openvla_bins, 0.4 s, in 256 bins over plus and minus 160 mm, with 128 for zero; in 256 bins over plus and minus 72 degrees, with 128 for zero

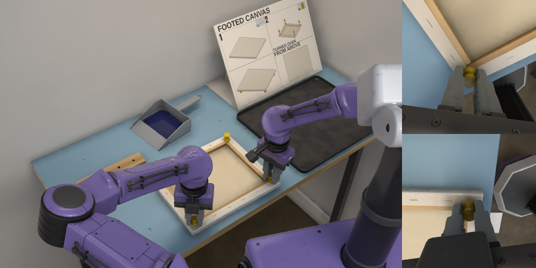R 202 121 1295, 0 74 67, 73 46 -51, 18. L -16 224 1186, 0 74 67, 99 7 -8, 18. Base. Camera 1005, -1 -74 -68

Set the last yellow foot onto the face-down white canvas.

128 127 127 128 128 128 1 128 128 128 128 128 128 0 128 128 128
